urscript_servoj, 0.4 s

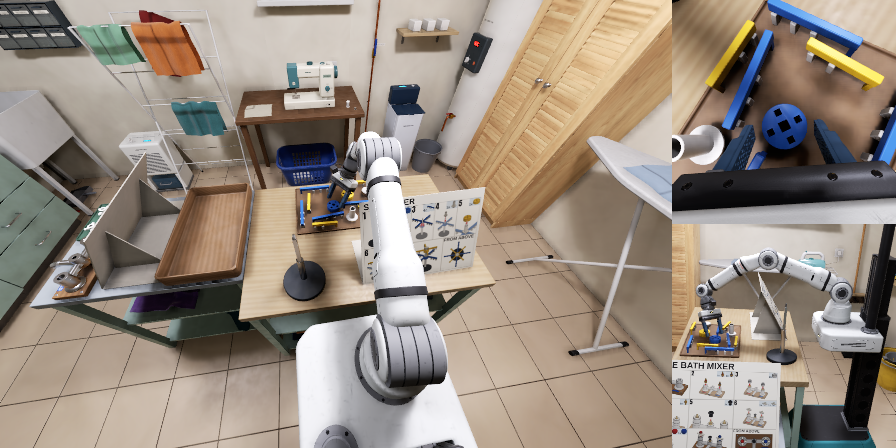R joints 5 65 61 25 74 41, 697 30 48, -26 43 -87, 85 53 0, 69. Torso joints 530. Base. Head -9 51. Camera -1 138 756, 62 -10 -78, -16 -99 0
servoj([0.0934, 1.1411, 1.0722, 0.4294, 1.2904, 0.7193])
rq_move(95)
set_torso([0.530])
set_base([0.000, 0.000, 0.0000])
set_head([-0.1572, 0.8911])

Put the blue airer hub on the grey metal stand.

servoj([0.0814, 1.1587, 1.1009, 0.4400, 1.2402, 0.7191])
set_base([0.000, 0.000, 0.0002])
set_head([-0.1550, 0.8907])
